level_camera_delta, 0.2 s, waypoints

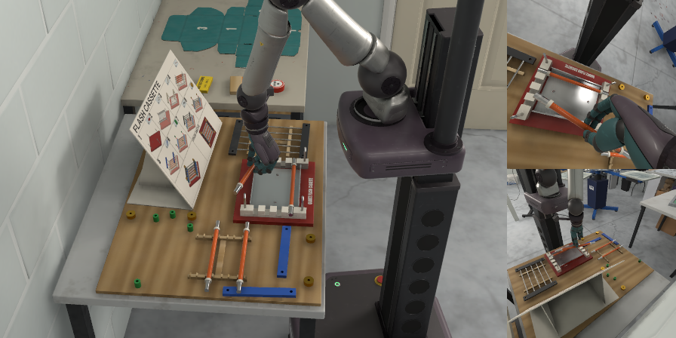R -15 1199 1494, -45 87 19, 80 49 -35, 7, tips 15 36 124, 24 57 125, 6 58 125, -10 43 56, -22 41 51. Base. Camera 1345, -1 63 78, 100 1 0

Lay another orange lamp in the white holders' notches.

R504503511501476504493t501511497i499494498m500494498r500500500l500500500 B500500500
